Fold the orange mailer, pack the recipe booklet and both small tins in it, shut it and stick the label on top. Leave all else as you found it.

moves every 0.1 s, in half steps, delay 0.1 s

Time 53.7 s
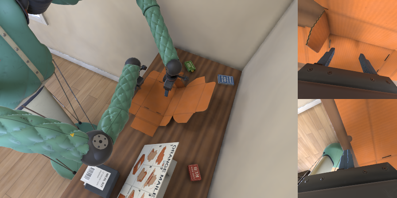C558 R486731412501600500583499445000e457647292 L540730408500600500458500409077e486620508

R498498498 L498522500
L496514498
L496512500
L496514500
hold
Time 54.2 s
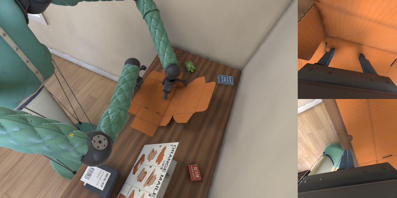C558 R485731411501600500583500445000e457647291 L540736407500600500458500409076e486623506

hold
hold
hold
R500498502
hold
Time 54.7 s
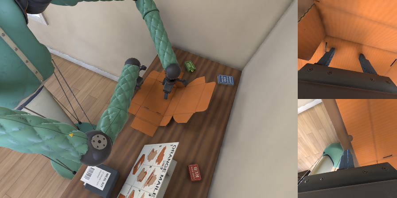C558 R485731411500600500583500445000e457647292 L540736407500600500458500409076e486623506

hold
hold
R500512496500502500500
R505526495500504500500
R502526496500504500500
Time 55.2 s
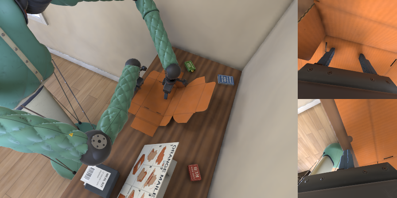C558 R486734411500600500583500444000e457648292 L540736407500600500458500409076e486623506

R500516498
R502506496
R509502495
R513502492
R515500492
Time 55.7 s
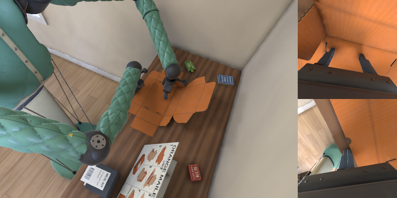C558 R487737411500600500582500443000e456650293 L540736407500600500458500409076e486623506

R509498493502500498500
R509494493507500495500
R507492495517498490500
R505490495526496483500e486510448
R505492493528488469500e485508440 Le507506491
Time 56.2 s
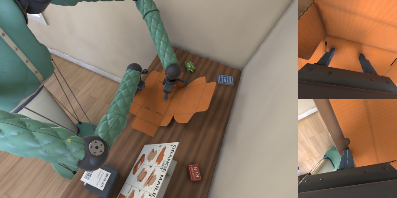C558 R489736410503600509583502444000e455651288 L541736407500600500458500409076e487623506

R505492495525482459500e483506442
R505490495520478454500
R507488495511478455500
R507486495500488464500
R506482497491502471500
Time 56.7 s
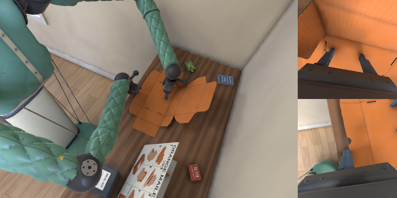C558 R490735409534589530589480458000e450653274 L541736407500600500459500409076e487622506

R508480497489508474500
R511478495491508477500
R513478494490508479500
R515478492494512483500
R522474489513528495500e488518499
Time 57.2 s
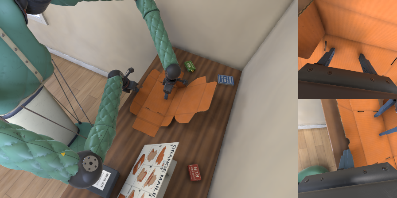C558 R492730408553583519580459456000e450654276 L541736407501600500459500409076e487622506

R530472485531544508500e470540482
R535474480538552517500e456554479
R537482478540552521500e452556482
R539486477540552523500e453554486
R539492475537550525500e455552490
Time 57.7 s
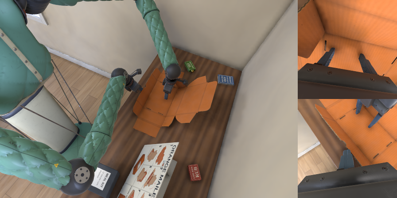C558 R498723406550583523558487420000e442664272 L541736407501600500459500409077e487622505

R542498473537552529500e454552496
R542504471535552530500e457548505
R540512471534552532500e458548511
R536520470532552536500e460546517
R530528471530554538500e461546525
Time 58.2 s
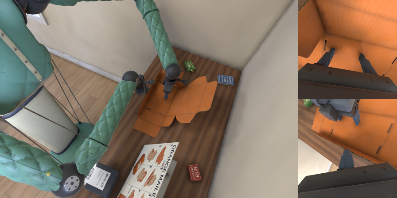C558 R508719402539586533515530406000e431676271 L540736407501600500459500409076e487623505

R526534471526554537500
R519542472520548535500
R515548474516544532500
R502544482507528523500
R485526492
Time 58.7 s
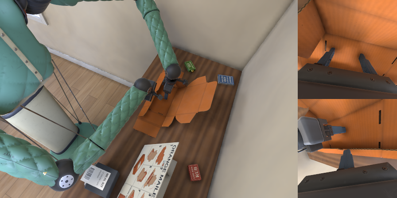C558 R516724397531587539467548419000e421687277 L540736407500600500459500409076e487622505

R473472493493502509500
R451440486486498514500e526476489
R431440471484498516500e519476476
R416462458484498514500e500488466
R408482449486498514500e485498460
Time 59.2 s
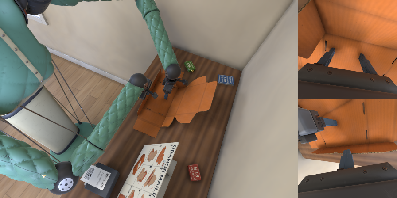C558 R504716392522593531461537416000e422685274 L540736407500600500459500409076e487622506

R404492446486498514500e479502457
R402498444486496514500e475502459
R410500449486496514500e476502463
R440498466
R477498489496500503500
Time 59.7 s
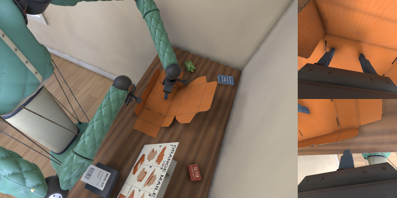C558 R481715379510598520460522411000e415686261 L540736407501600500459500409076e487622506

hold
hold
hold
hold
R496498498
hold
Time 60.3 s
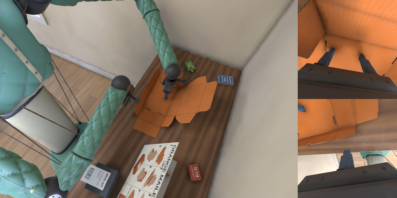C558 R480715378509598519460521411000e414686261 L540736407501600500459500409076e487622506

R496500500
hold
hold
hold
R497538492
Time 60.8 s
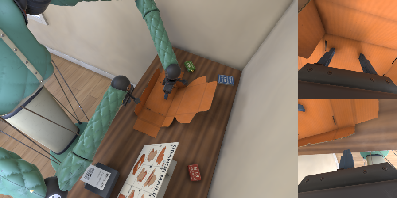C558 R479715378509598519460521411000e414686260 L540736407501600500459500409076e487622506

R502572482500498500500
R525552473
R552508466e519482490
R564486469e535472496
R569482478e539474507
